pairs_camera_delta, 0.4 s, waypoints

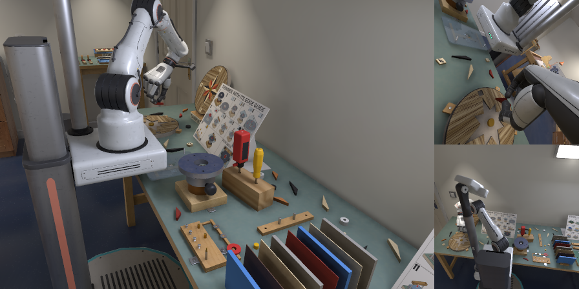R -302 -206 1546, -25 87 42, -46 27 -85, 0, tips 24 49 154, 26 79 157, 9 62 97, -14 59 86, -31 57 78. Base. Camera 1434, 4 -91 -41

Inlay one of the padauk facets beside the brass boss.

position x=-11 y=+68 z=+58 rotation rx=+1.1 ry=-1.8 rz=-0.7 grip=+1 thumb thumb_x=+0 thumb_y=+2 thumb_z=-1 index index_x=+1 index_y=-3 index_z=-2 middle middle_x=+0 middle_y=+0 middle_z=+0 ring ring_x=+0 ring_y=+0 ring_z=+0 little little_x=+0 little_y=+0 little_z=+0 | base forward=+0 left=+0 turn_left=+0.0
